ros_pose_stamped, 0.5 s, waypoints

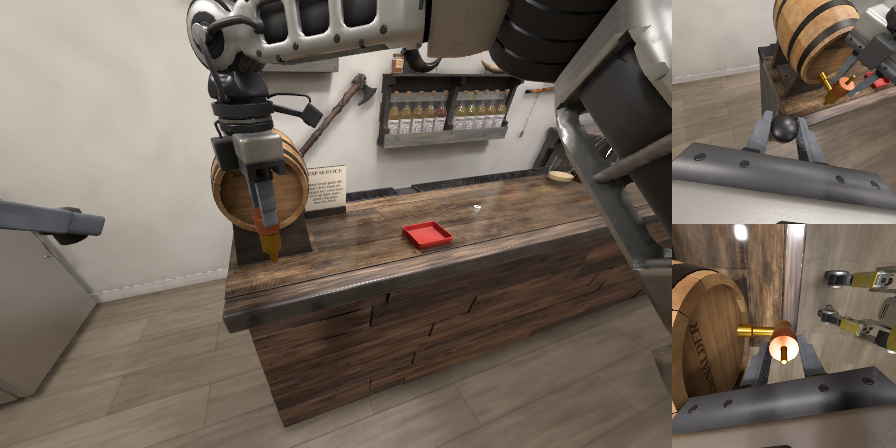R 449 -6 176, 0 0 -100, -96 -28 0, 36. L 391 181 226, 66 -37 -66, -50 -87 -1, 32. Base. Head -17 33. Camera 125 -26 350, 80 -24 -54, -29 -96 0
right_pose: {position: {x: 0.4487, y: -0.0063, z: 0.1761}, orientation: {x: 0.799, y: -0.602, z: -0.001, w: 0.002}}
right_gripper: {position: 0.0363}
left_pose: {position: {x: 0.3913, y: 0.1812, z: 0.2262}, orientation: {x: 0.879, y: -0.235, z: 0.402, w: 0.104}}
left_gripper: {position: 0.0324}
base: {forward: 0.0000, left: 0.0000, turn_left: 0.000}
head: {pan: -0.291, tilt: 0.575}

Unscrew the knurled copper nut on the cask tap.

right_pose: {position: {x: 0.4487, y: -0.0064, z: 0.1761}, orientation: {x: 0.982, y: -0.190, z: 0.001, w: 0.002}}
right_gripper: {position: 0.0262}
left_pose: {position: {x: 0.3912, y: 0.1810, z: 0.2264}, orientation: {x: 0.879, y: -0.235, z: 0.402, w: 0.104}}
left_gripper: {position: 0.0226}
